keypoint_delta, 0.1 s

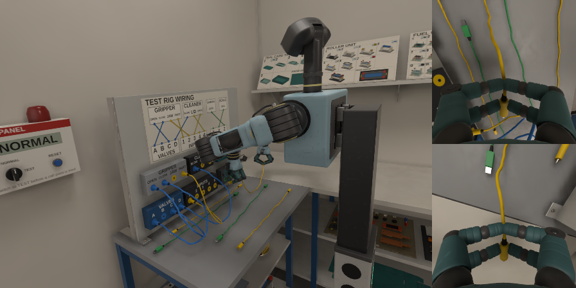R 266 508 1443, -5 100 0, -95 -5 31, 0, tips 19 -5 106, 19 5 106, -19 11 107, -19 -11 107. L 58 471 1099, 0 100 1, 64 0 -77, 0, tips 18 5 106, 19 -6 106, -19 -11 107, -19 11 107. Base. Camera 602, -2 23 97, 100 8 0

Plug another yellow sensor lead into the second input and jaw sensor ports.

R464464452498501496488499490t500511490i500484485m500481483r500517484 L501442498497499495504499500t500490491i500516485m500518484r500483485
